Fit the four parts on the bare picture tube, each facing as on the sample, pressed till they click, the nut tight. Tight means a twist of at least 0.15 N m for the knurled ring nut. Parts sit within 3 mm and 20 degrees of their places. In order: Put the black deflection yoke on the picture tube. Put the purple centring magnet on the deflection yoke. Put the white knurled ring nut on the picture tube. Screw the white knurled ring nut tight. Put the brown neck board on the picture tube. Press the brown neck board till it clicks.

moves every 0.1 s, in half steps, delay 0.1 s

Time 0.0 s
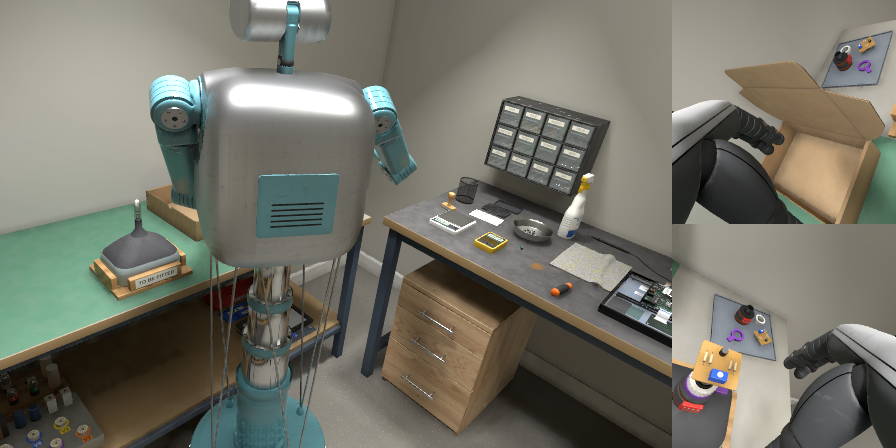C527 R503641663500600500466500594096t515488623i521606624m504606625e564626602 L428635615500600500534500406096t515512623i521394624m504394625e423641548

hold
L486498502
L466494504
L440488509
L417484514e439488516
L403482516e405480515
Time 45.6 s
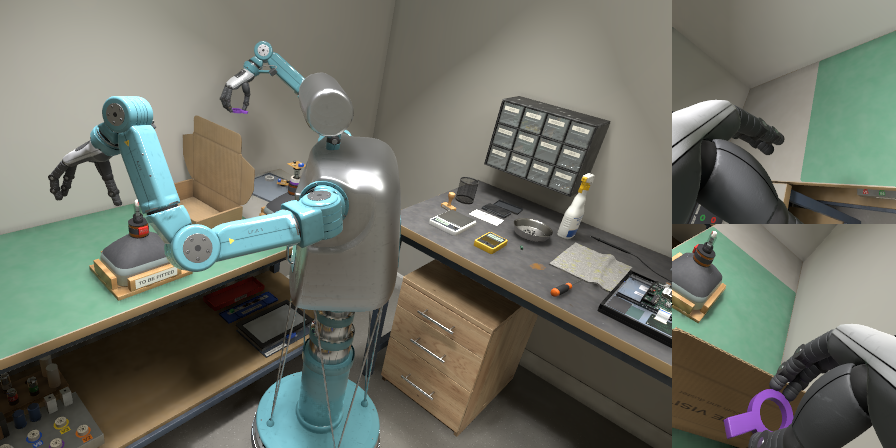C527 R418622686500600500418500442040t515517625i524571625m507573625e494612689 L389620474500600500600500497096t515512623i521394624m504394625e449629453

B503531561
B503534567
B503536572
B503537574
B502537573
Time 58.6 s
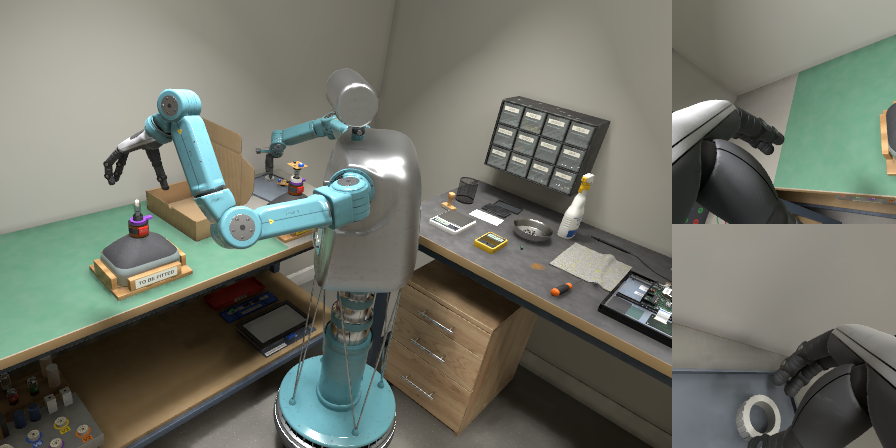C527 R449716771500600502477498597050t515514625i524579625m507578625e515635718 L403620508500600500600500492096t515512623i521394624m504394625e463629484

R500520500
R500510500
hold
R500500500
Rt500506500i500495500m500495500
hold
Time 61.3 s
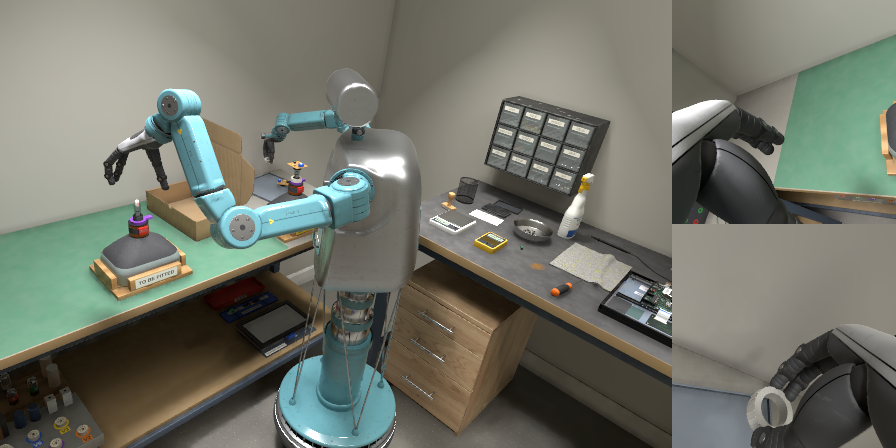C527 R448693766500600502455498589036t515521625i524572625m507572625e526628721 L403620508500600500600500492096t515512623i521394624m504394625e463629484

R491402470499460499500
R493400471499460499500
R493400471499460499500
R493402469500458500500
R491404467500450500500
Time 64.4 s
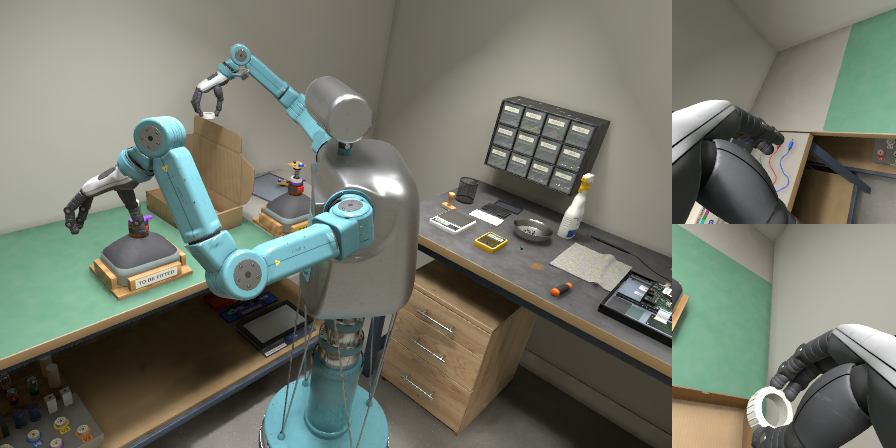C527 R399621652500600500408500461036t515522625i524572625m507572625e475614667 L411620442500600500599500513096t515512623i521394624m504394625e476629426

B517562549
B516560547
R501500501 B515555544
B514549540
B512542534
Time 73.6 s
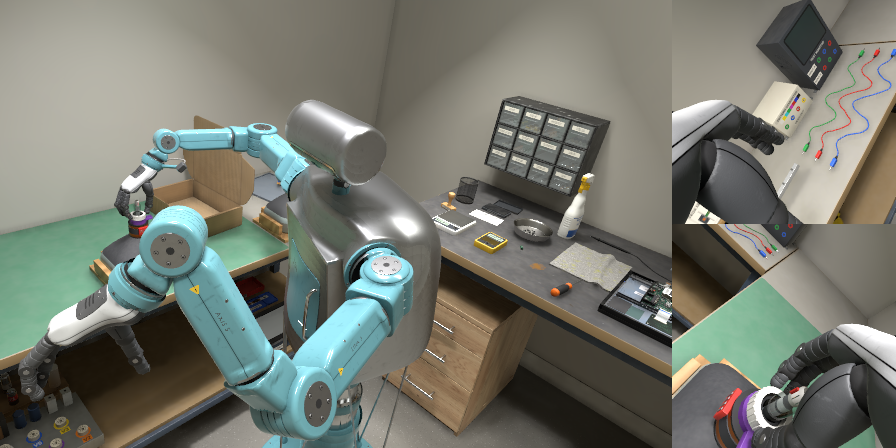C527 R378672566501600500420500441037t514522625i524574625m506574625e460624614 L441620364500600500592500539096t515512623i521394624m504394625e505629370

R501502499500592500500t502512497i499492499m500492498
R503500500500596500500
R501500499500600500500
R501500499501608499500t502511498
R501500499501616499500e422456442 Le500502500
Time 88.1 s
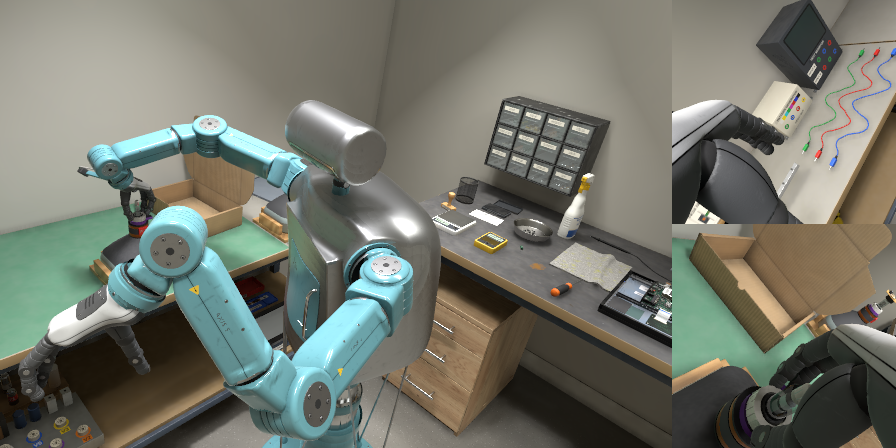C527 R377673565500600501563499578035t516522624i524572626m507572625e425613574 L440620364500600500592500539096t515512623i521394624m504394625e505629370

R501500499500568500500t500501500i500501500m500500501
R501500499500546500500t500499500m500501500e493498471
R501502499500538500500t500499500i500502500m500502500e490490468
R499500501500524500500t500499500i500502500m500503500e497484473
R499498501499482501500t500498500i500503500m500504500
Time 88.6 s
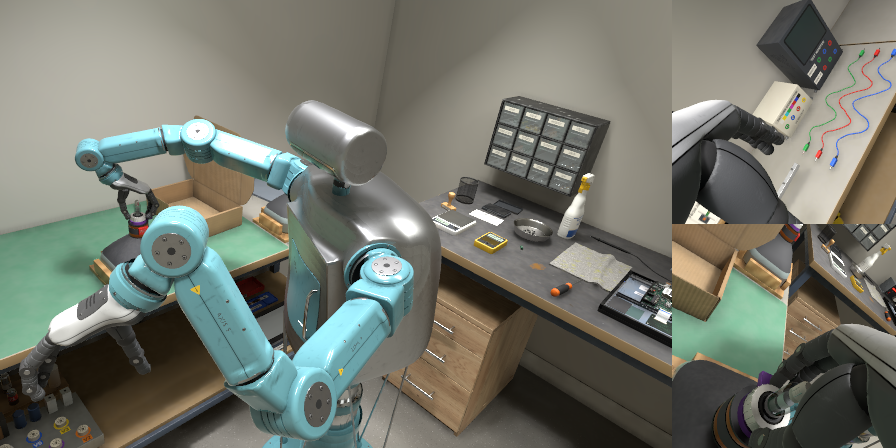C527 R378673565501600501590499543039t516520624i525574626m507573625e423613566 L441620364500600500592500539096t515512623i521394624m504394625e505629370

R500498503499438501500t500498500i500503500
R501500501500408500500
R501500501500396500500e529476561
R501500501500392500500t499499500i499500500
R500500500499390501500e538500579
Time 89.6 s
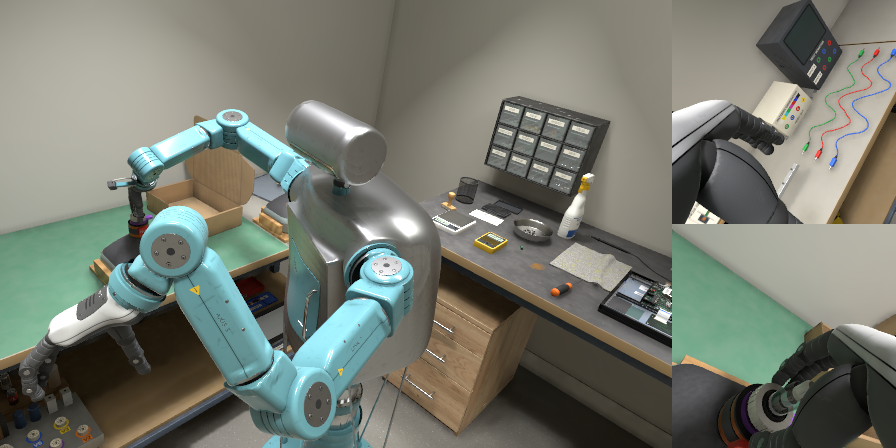C527 R378673565500600500444500583045t515517624i524577626m507577625e439611596 L441620364500600500592500538096t515512623i521394624m504394625e505629370

R501502501500392500500
R500502500500390500500
R499500501499392501500
R500500503499400501500
R499502501500406500500t500502500i500498500m500498500
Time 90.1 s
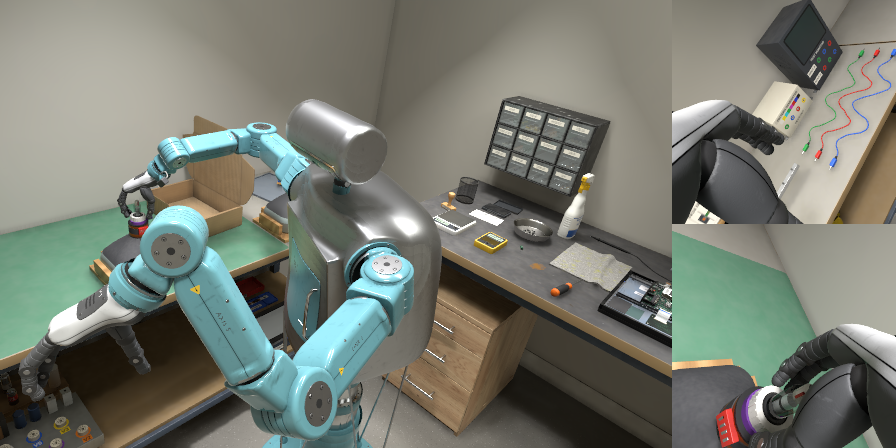C527 R378673566500600500401500489045t515517624i524577626m507577625e460624614 L441620364500600500592500539096t515512623i521394624m504394625e505629370

R497500500499412499500t500505500i500495500m500495500
R499500501497422500500t500505500i500494500
R499500501499472501500t500505500i500494500m499500500
R500502500500532500500t500500499i500499500m500499500
R503502500501570499500t500505499i500497499m500497499
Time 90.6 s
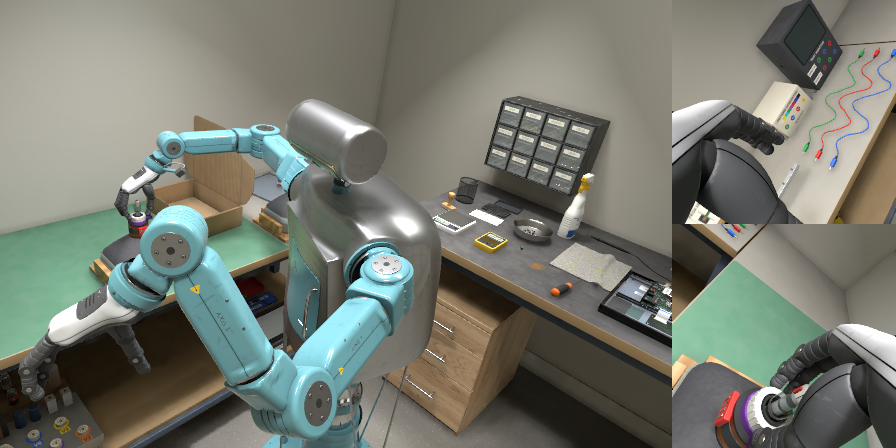C527 R378673566500600499412500453038t515521625i524573626m506574625e461624614 L441620364500600500592500539096t515512623i521394624m504394625e505629370

R503502500501584499500t501510498i499495499m500494499
R501500499503592500500t502513498i499492498m500493498
R501500499500600500500
R500500500500604500500i499491498m500493498e441464462 Le499500499
R500500500501604499500
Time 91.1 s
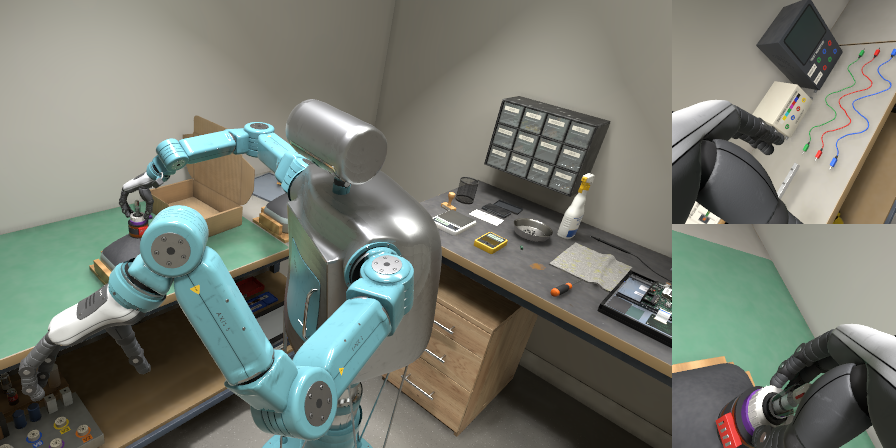C527 R378673565500600499404500528036t515523624i524573625m507574625e456622612 L441620364500600500592500539096t515512623i521394624m504394625e505629370

R501500501503606500500
R501500499503606500500
R501500499501604499500
R501500499500604500500
R501500499500596500500e452492433
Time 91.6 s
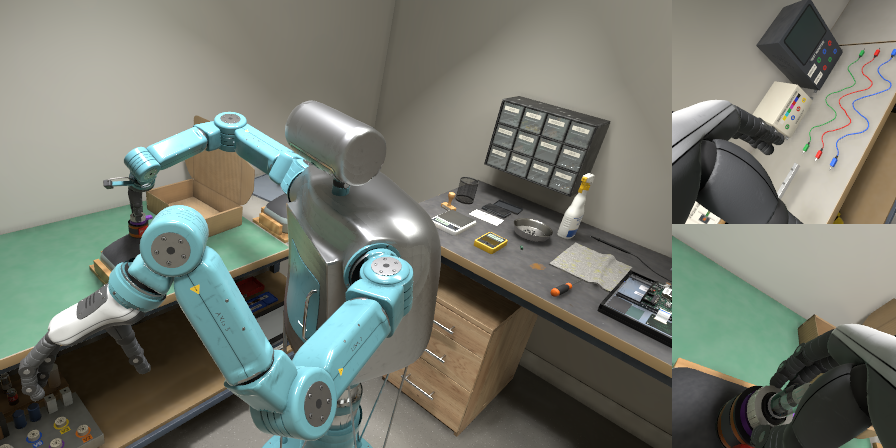C527 R378673565500600500478500598036t516522624i524573625m507573625e435613591 L441620364500600500592500539096t515512623i521394624m504394625e505629370

R501500499501584499500
R501498499501570499500
R501500499500556500500
R503500500500544500500
R503498500500534500500
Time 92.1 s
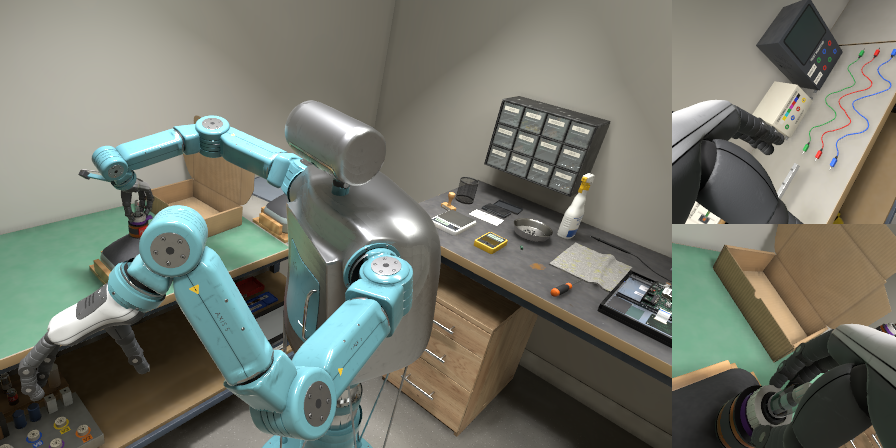C527 R377673565500600500535500594035t516522624i525573625m507573625e428613581 L441620364500600500592500539096t515512623i521394624m504394625e505629370

R501500499500522500500
hold
hold
R503498500t502509498i498494499m499495499
R503496500500500500500t501503500i499498500m500498500
R501494499t500499500i500501500m500501500e501490499
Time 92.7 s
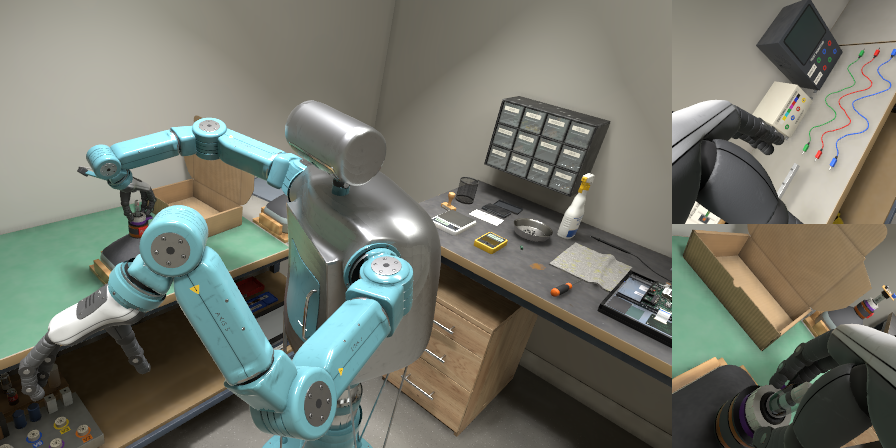C527 R378673565500600501547499588036t514522624i525573625m507572625e427614578 L441620364500600500592500539096t515512623i521394624m504394625e505629370

R500488500t500499500i500501500m500502500e503480497
R500474500t500499500i500502500m500502500e504474499
R500460500t500498500i500502500m500503500e504474502
R499440501t500492500i500508500m500508500e507464496
R499422501t500487500i500512500m500513500e510442488
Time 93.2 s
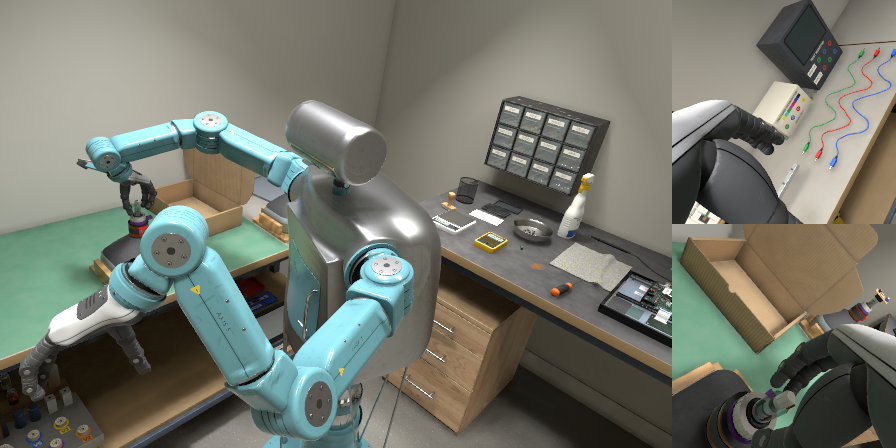C527 R378664565500600500547500588044t514518624i525577625m507577625e428607577 L441620364500600500592500539096t515512623i521394624m504394625e505629370

R500410500500496500500t501487500i499512500e515426481
R500404500500492500500i499507500e519426480
R500402500500482500500e523432484
R500404500500474500500e527438488
R500406500500470500500e529444490
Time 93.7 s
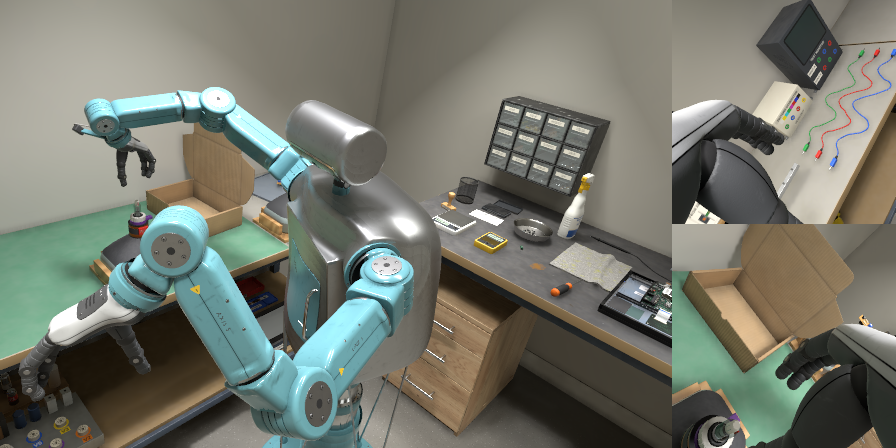C527 R378641565500600500538500592067t515506624i524588626m507588625e432592573 L441620364500600500592500539096t515512623i521394624m504394625e505629370

R500412500500472500500m499501500e527450488
R500428500500480500500e522460488
R500450500500486500500e514474492
R500474500
hold
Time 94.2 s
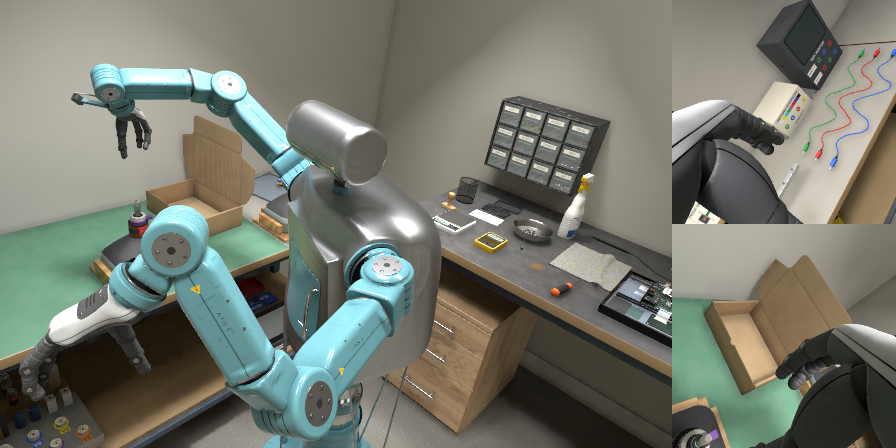C527 R378622565500600500520500598068t515505624i524588626m506588625e438580571 L441620364500600500592500539096t515512623i521394624m504394625e505629370

hold
hold
B499497497
B498491490
R498502504500498500500 B496481479
R497502506 B493470468
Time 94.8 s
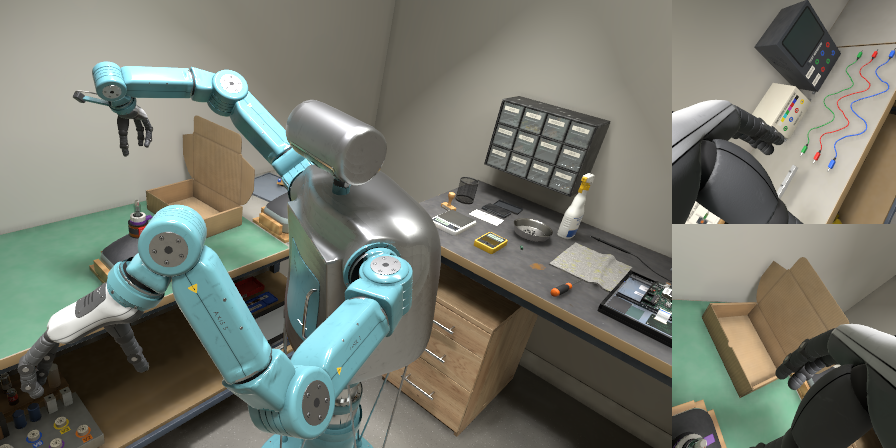C527 R379622570500600500522500598068t515505624i524588626m506588625e440580578 L438620368500600500593500537096t515512623i521394624m504394625e500629375

R498502507500500500500 B490461458
B487454449
B485448442
B484443436
B483439432
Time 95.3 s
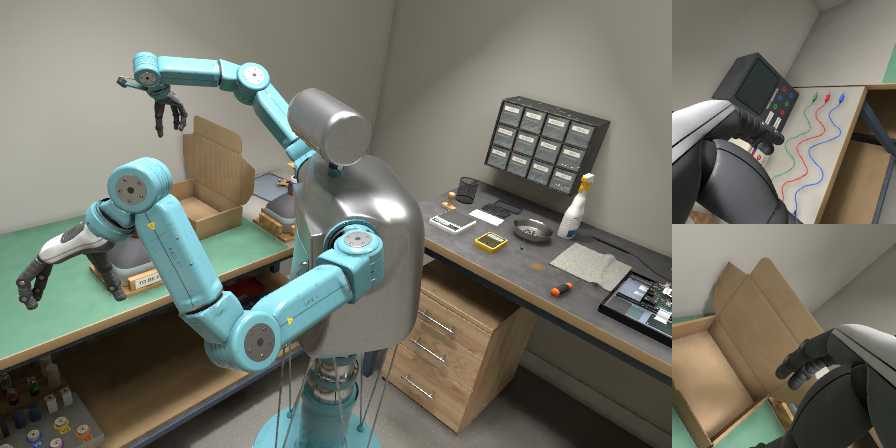C527 R393622624500600501539499592068t515505624i524588626m506588625e456580622 L413620414500600500598500518096t515512623i521394624m504394625e474629412

B482437430
B482437430
B482439431
B483442434
B484446439
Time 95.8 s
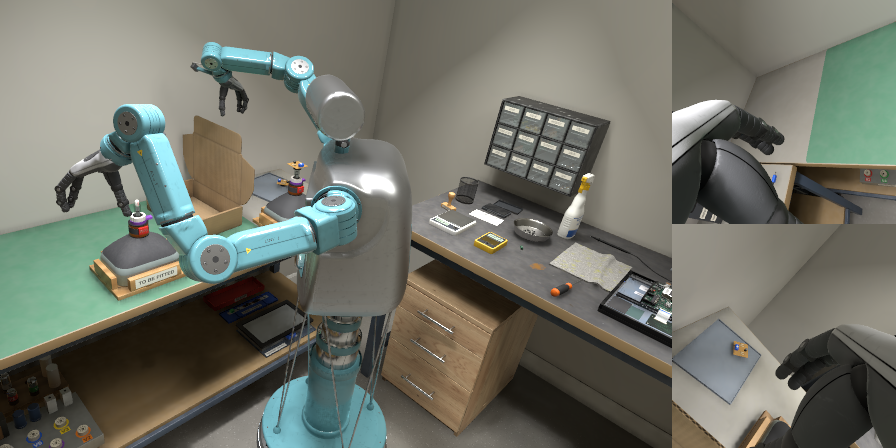C527 R430622693500600500562500578068t515505624i524588626m506588625e490580674 L393620486500600500600500492096t515512623i521394624m504394625e451629467

B487451446
B489459455
B492467464
B494477474
B497486484
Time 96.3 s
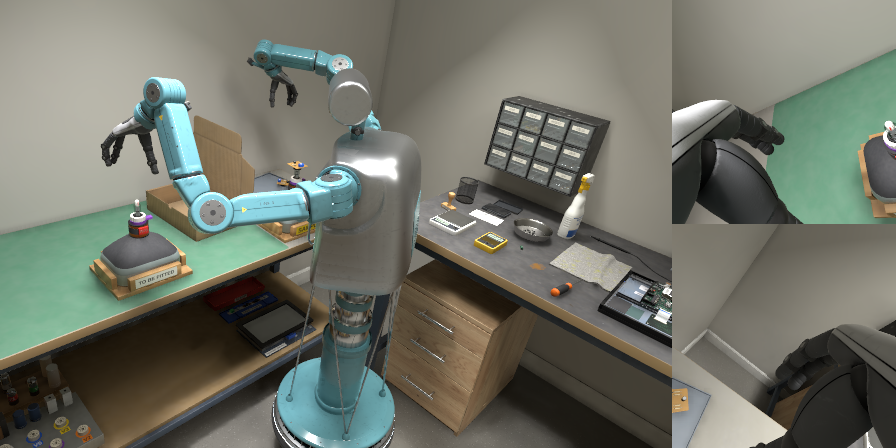C527 R465622733500600500575500566068t515505624i524588626m506588625e518580701 L391619536500600500597500474096t515512623i521394624m504394625e445629502

hold
hold
hold
hold
hold
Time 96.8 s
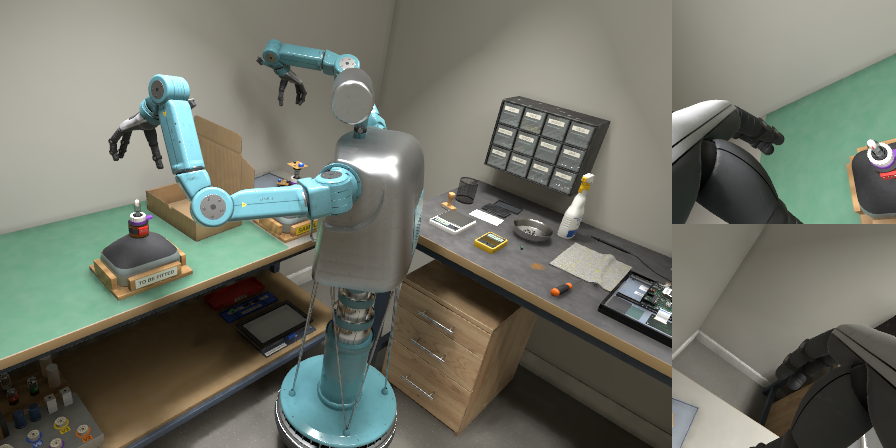C527 R468622736500600500576499564068t515505624i524588626m506588625e519580702 L391620539500600500596500472096t515512623i521394624m504394625e445629504

hold
hold
hold
hold
R502518514500496500500
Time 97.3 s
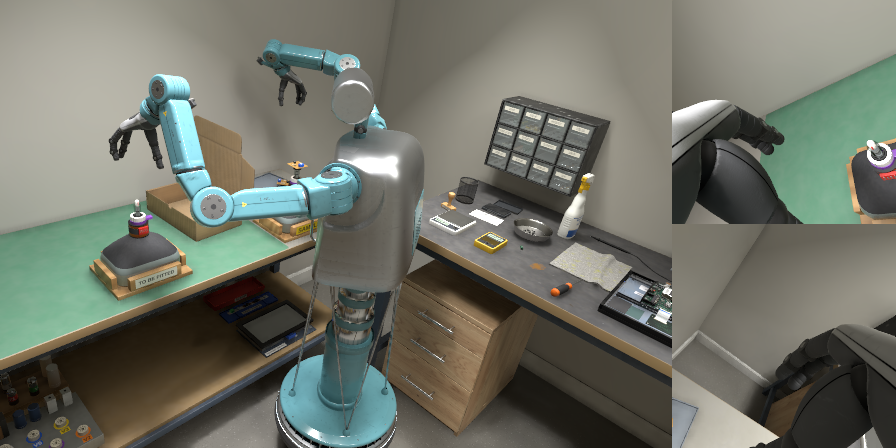C527 R469622736500600500577499564068t515505624i524588626m506588625e519580702 L391620540500600500596500472096t515512623i521394624m504394625e445629504

R502538528500490500500e512528527
R505560541500484500500e518548543
R505578550500482500500e521554543
R505592547500480500500e522558542
R503598538500476500500e528560539
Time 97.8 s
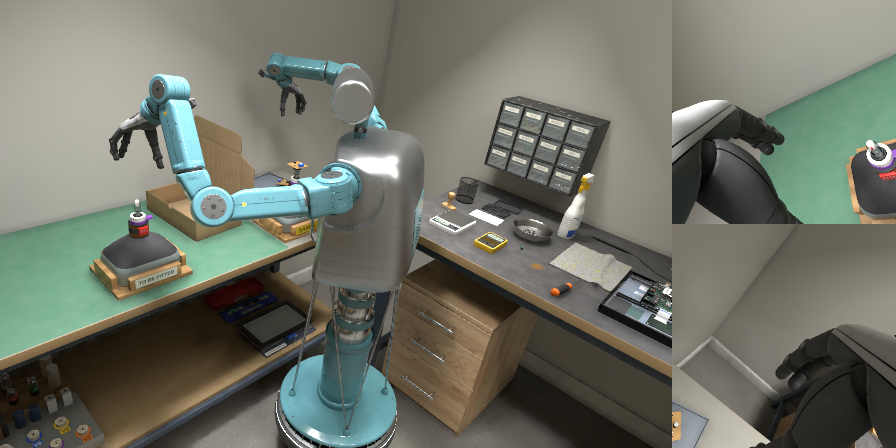C527 R470639747501600500567499575068t515505624i524588626m506588625e524591712 L391620540500600500596500472096t515512623i521394624m504394625e445629504

R503602530501464501500e537570542
R503602524501454501500e545572540
R502604520500458500500e540570531
R501604516500464500500e529562522
R499604514501468501500e525558518
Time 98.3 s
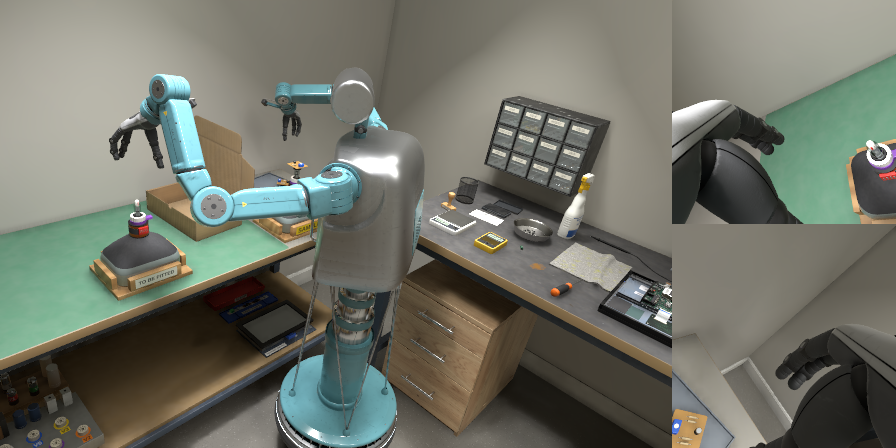C527 R470664753501600501540499592068t515505624i524588626m506588625e532606720 L391619540500600500596500472096t515512623i521394624m504394625e445629504

R501604516501470501500e522554512 Le500502500
R502602517500472500500
R502596514500472500500
R501580510501476501500
R501558507500484503500
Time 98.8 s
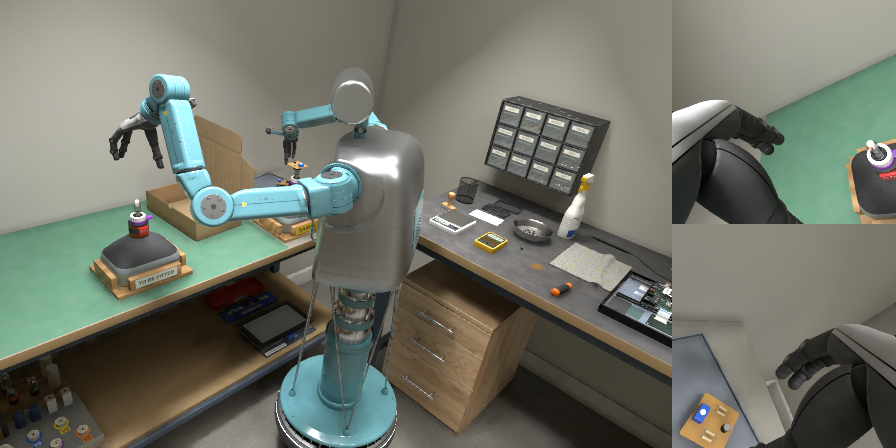C527 R470693757501600502511498599068t515505624i524588626m506588625e536620723 L391620540500600500596500472096t515512623i521394624m504394625e445629504

R501530504499492501500
hold
hold
R500500500
R499504501
R493522504500498500500
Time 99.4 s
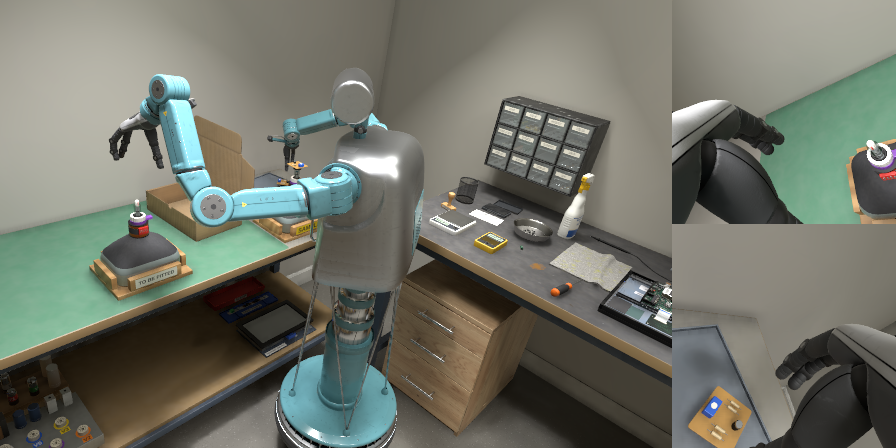C527 R470697758500600501507499600068t515505624i524588626m506588625e536622723 L391620540500600500596500472096t515512623i521394624m504394625e445629504

R487544507
R486562508501496499500
R486568508500496500500
R490560507501496501500
R494550503501498501500
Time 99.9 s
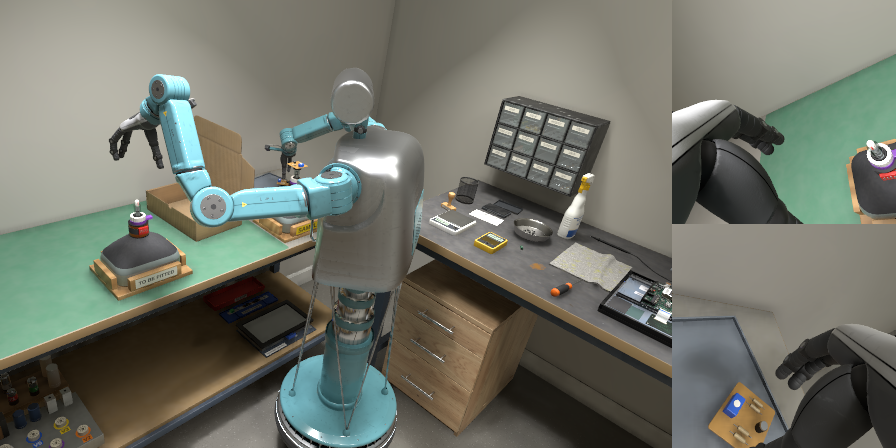C527 R467711759500600501505499600068t515505624i524588626m506588625e528628721 L391620540500600500596500472096t515512623i521394624m504394625e445629504

R499538501
R500526500
R500512500
hold
hold
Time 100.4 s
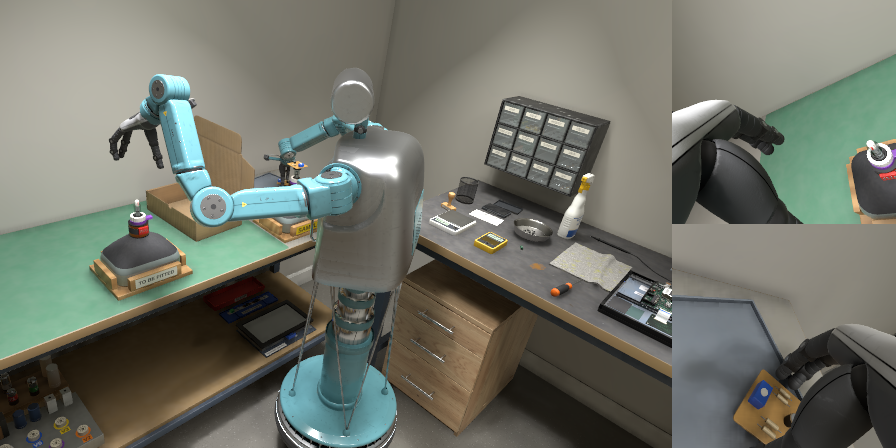C527 R467718760500600502504498600068t515505624i524588626m506588625e526630720 L391620540500600500596500472096t515512623i521394624m504394625e445629504

Rt500503500i500498500m500497500
Rt500505500i500496500m500495500
Ri500496500
Rt500505500i500496500m500495500
Rt500504500i500495500m500495500
Rt500504500i500495500m500495500
Rt500504500i500495500m500495500
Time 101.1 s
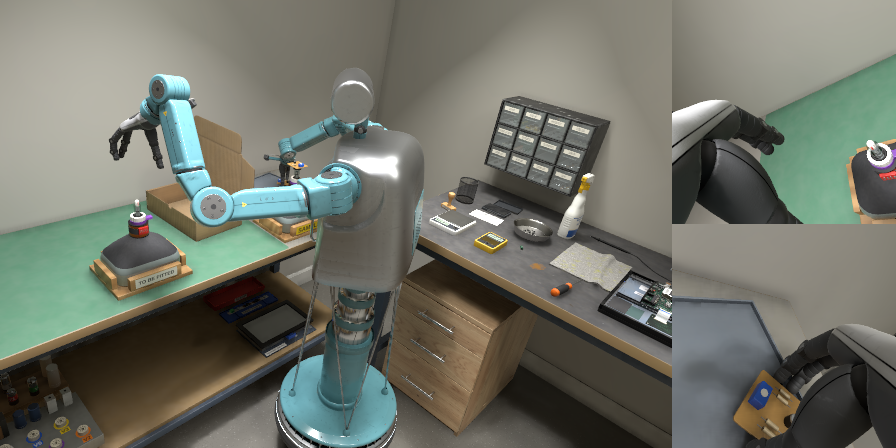C527 R467718760500600502504498600055t516512624i524581626m506581625e526630720 L391620540500600500596500472096t515512623i521394624m504394625e445629504

Rt499500500i500500499m501500500
Rt500504500i500499500m500499500
Rt500507499i500498500m500498499
Rm500497499
Rt500507500i500496500m500496499
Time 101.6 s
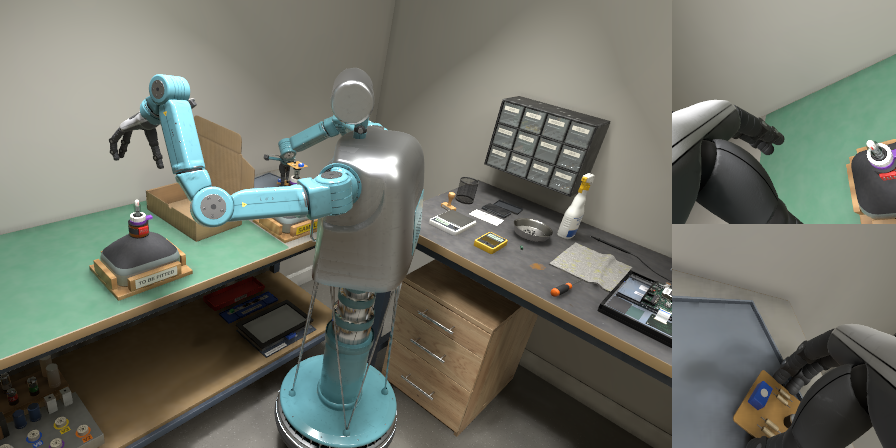C527 R467718760500600502504498600053t515513624i524580626m506580625e526630721 L391620540500600500596500472096t515512623i521394624m504394625e445629504

hold
hold
R500490500t501507499
R500478500
R499460499
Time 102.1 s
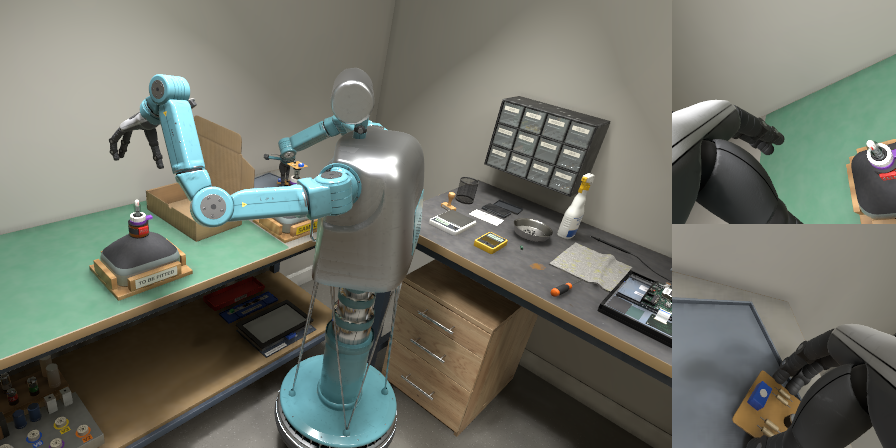C527 R467716760500600502504498600052t515513624i524580626m506580625e527629721 L391620540500600500596500472096t515512623i521394624m504394625e445629504

R499448496500498500500
R496438493500490500500
R492430488499478499500
R488414481499468499500
R487402477500464500500e545468507
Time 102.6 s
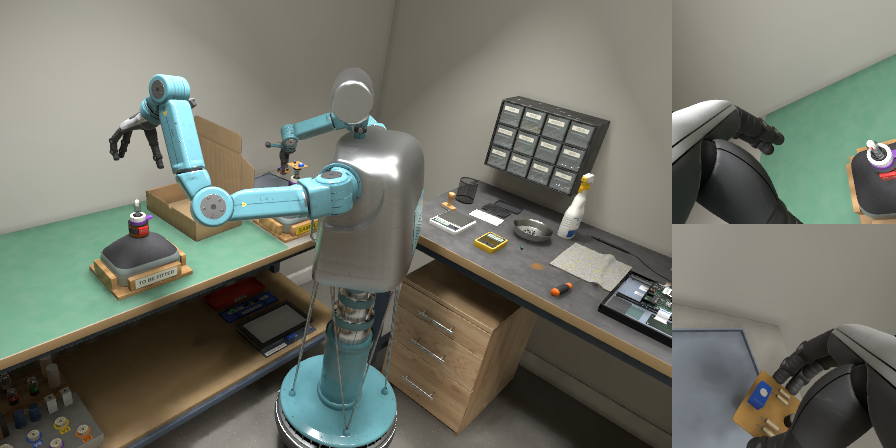C527 R465698757500600502489498599052t516513624i524580626m506580625e536623723 L391620540500600500596500472096t515512623i521394624m504394625e445629504

R484396477500462500500
R483394475499460499500
R484396474499460499500
R485396475499460499500
R484396477499458499500
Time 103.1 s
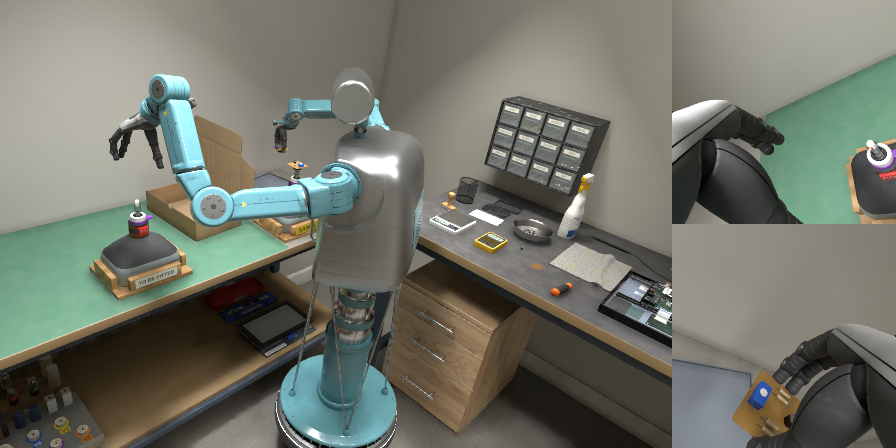C527 R461670750500600501454499589052t516513624i524580626m506580625e546618724 L391620540500600500596500472096t515512623i521394624m504394625e445629504

R483394475499452501500
R480398469499446501500
R477402464499442499500e496472496
R471406454500448497500e483462494
R465412448500460500500
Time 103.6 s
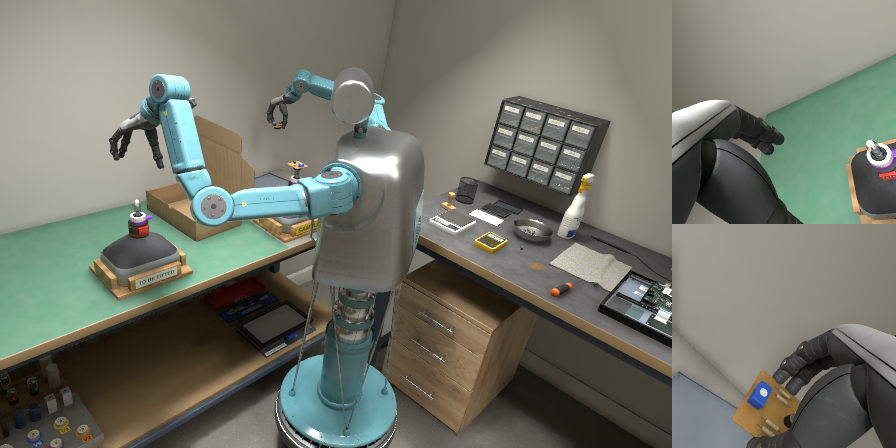C527 R455642741500600500418500558052t516513624i524580626m506580625e546611723 L391620540500600500596500472096t515512623i521394624m504394625e445629504

R460422439500468500500
R455428433500470500500
R452438427500470500500
R452448424500470500500
R460462436500474500500
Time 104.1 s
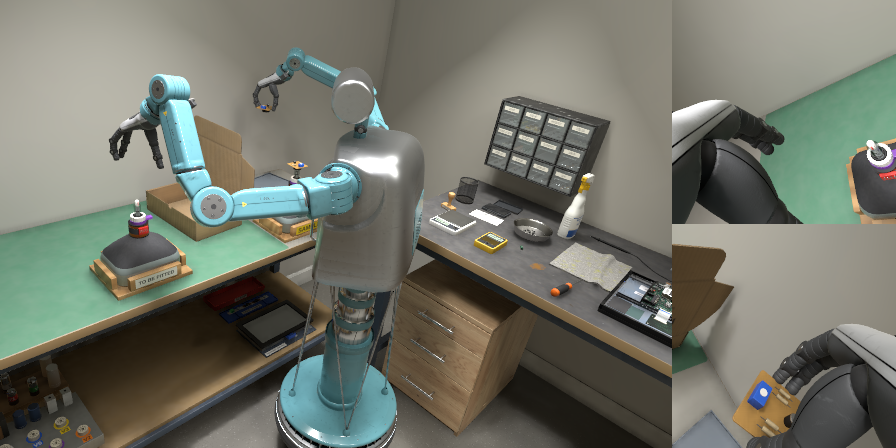C527 R444625725500600501406500534052t516513624i524580626m506580625e537603720 L391620540500600500596500472096t515512623i521394624m504394625e445629504

R471474454499480501500
R484486477499488501500
Re499490496
hold
hold
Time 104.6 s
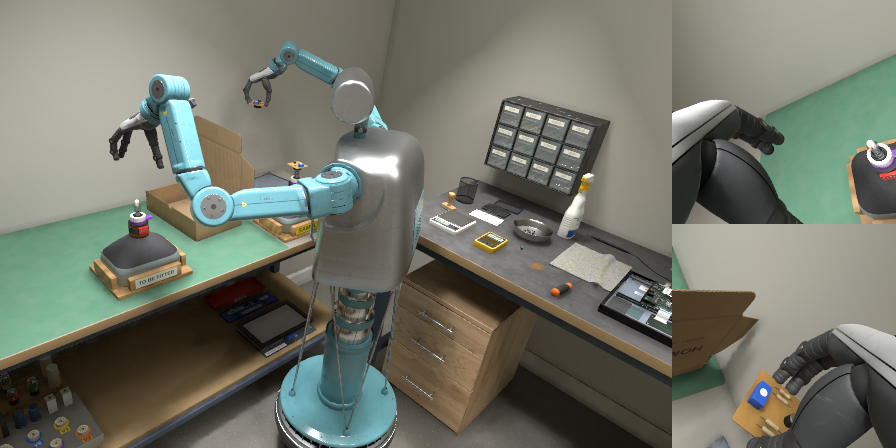C527 R439620716500600500402499522052t516513624i524580626m506580625e530599717 L391620540500600500596500472096t515512623i521394624m504394625e445629504

B500501501
B501505507
B503512518
B504521531
B505529543
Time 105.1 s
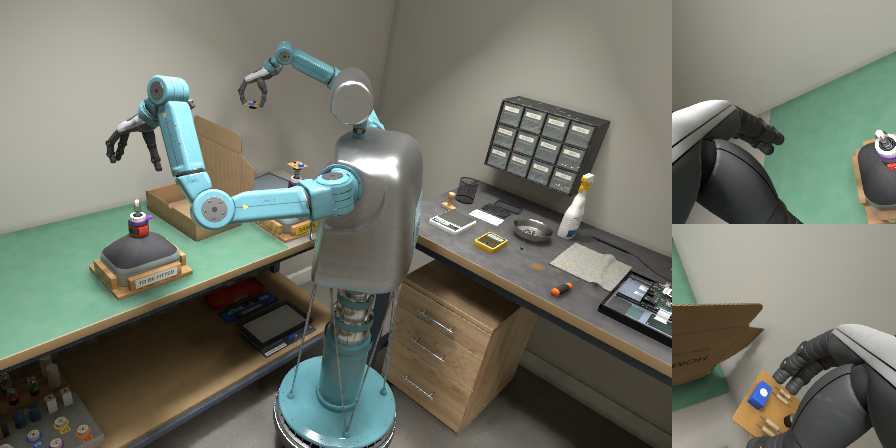C527 R433621710499600500402499518052t516513624i524580626m506580625e526599715 L392619532500600500597500476096t515512623i521394624m504394625e446629500

B506536553
B507542561
B508546568
B508548572
B508550573
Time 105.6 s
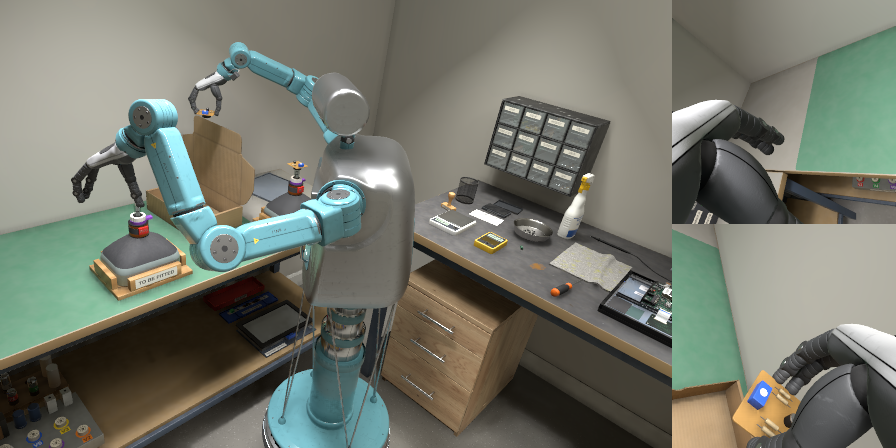C527 R395621652500600500400500493052t516513624i524580626m506580625e482599679 L401620469500600500600500501096t515512623i521394624m504394625e463629451

B508549573
B507547570
Rt502507500 B507544565
B506539557
B505532548
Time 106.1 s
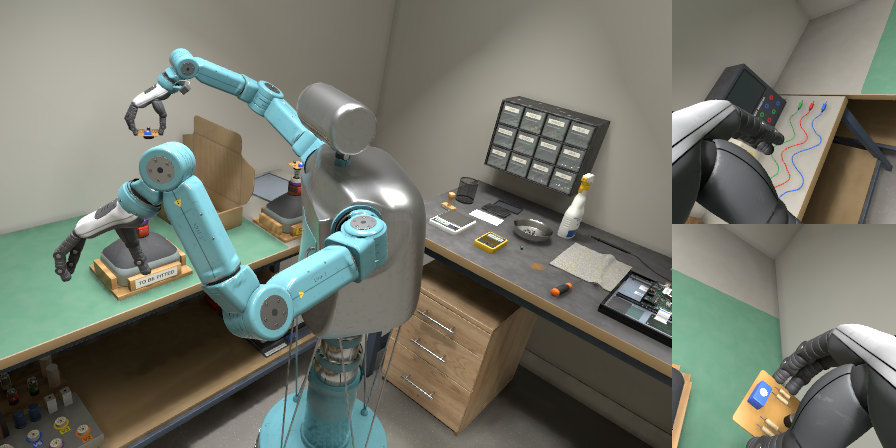C527 R374620586500600500405500467052t517513624i524580626m506580625e451599635 L427620411500600500596500527096t515512623i521394624m504394625e491629409

B505525538
B504517526
B502508513
Rt499507500
hold
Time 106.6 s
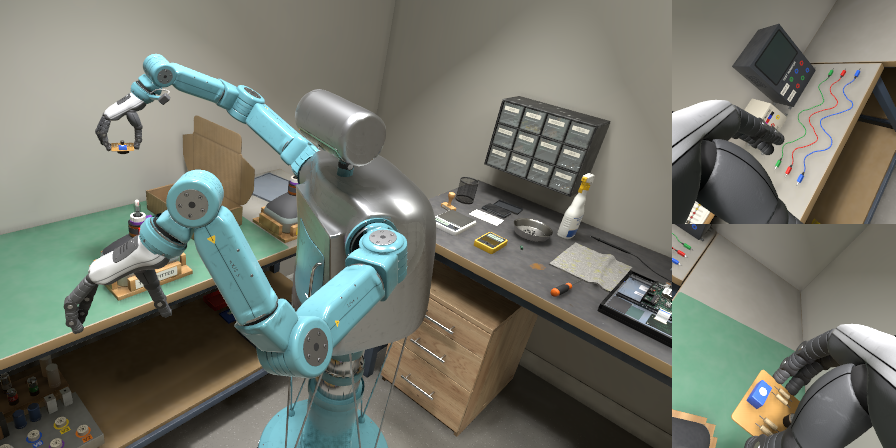C527 R371620564499600500409500459052t517513625i524580626m506580625e444599620 L439620394500600500594500535096t515512623i521394624m504394625e503629398

hold
hold
hold
hold
R500504500
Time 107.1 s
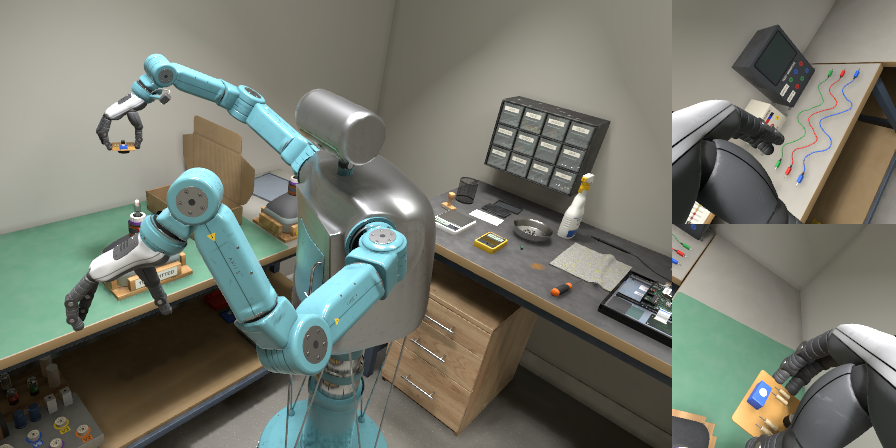C527 R371620565499600500409499459052t516513625i524580626m506580625e444599620 L438620395500600500594500535096t515512623i521394624m504394625e503629398

R500520500500492500500
R499540499500484500500
R499566499500476500500
R499584499500470500500
R499592499500466500500
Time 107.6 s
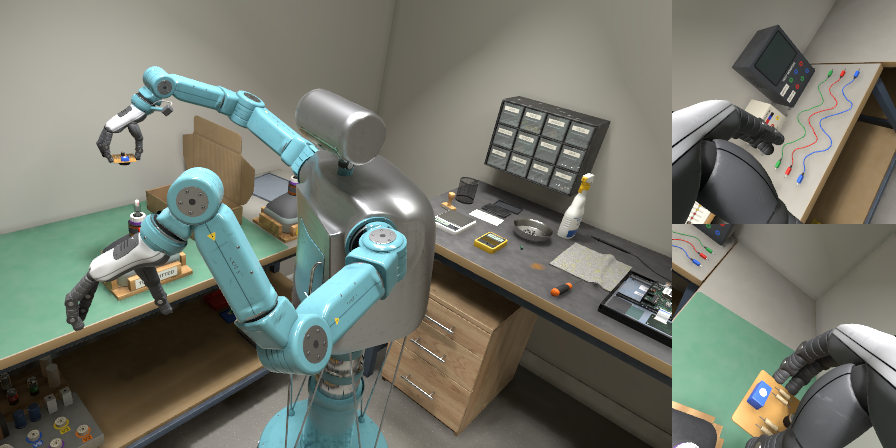C527 R371631564499600500415499447052t516513625i524580626m506580625e444603622 L438620395500600500594500535096t515512623i521394624m504394625e503629398

R497590497500466500500
R497574497500472500500e500524506
R499554499500480500500
R500528500
hold
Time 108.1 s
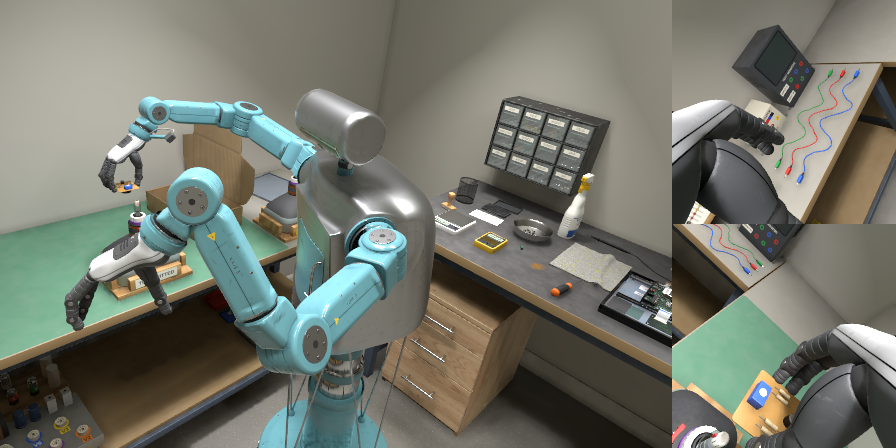C527 R371651563500600500431500428052t516513625i524580626m506580625e443611624 L438620395500600500594500535096t515512623i521394624m504394625e503629398

hold
R513506505499500499500
R527514508497498497500
R529518511496498496500
R525518509
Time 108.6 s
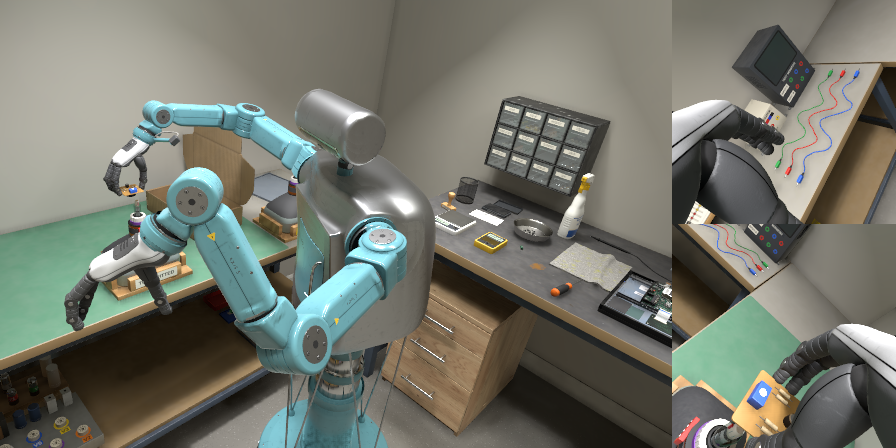C527 R375653565501600498431500427052t516513625i524580626m506580625e446614628 L438620395500600500594500535096t515512623i521394624m504394625e502629398

R517516504
R507516502
R501516501
R500516500
R500510500
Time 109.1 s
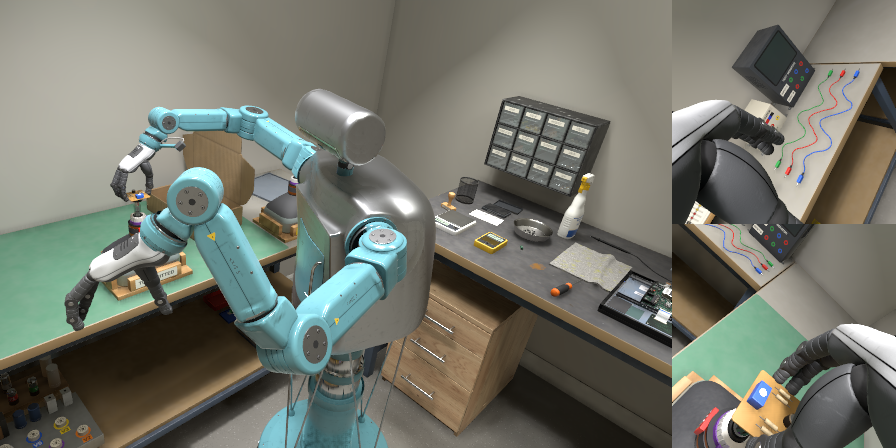C527 R377657566502600498431500427052t516513625i524580626m506580625e447615630 L438620395500600500594500535096t515512623i521394624m504394625e503629398

hold
hold
R500504500
R500506500t500505500m500497500
R500506500t500502500i500499500m500499500
Rt500499500i500501500m500501500
